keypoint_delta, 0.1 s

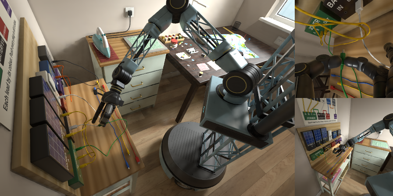R -169 655 382, -30 48 -83, -32 76 56, 4, tips 0 -17 159, 30 95 176, 0 10 160, -30 95 176. Base. Camera 1519, 8 75 66, 99 -10 0

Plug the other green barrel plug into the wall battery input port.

R475502485499499500501493495t500514492i500500500m500481488r500499501 B500500500
